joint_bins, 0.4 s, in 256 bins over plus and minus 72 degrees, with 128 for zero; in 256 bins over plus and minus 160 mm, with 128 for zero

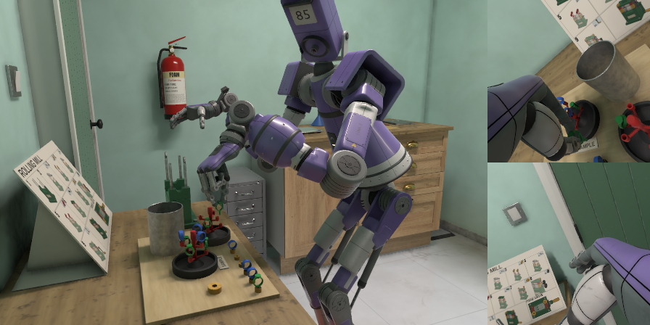R joints 47 5 24 130 40 -88 41, 528 -214 1079, 47 74 -49, 88 -45 16, 96, tips 15 -12 123, 21 106 124, 4 106 125, -13 107 122. L joints 63 37 -27 113 15 -108 39, 531 285 942, -8 23 -97, -94 -33 0, 2, tips 15 -33 124, 16 -57 125, 6 -44 67, -10 -41 60. Torso joints 426. Base. Camera 707 1115 1224, -28 -94 -22, -96 29 -3

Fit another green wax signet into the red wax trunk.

127 128 128 128 128 128 128 255 128 128 128 128 128 128 128 128 128 128 128 128 155 117 88 110 135 118 169 0 128 126 128 128 130 127 128 127 125 128 127 126 129 128 128 128
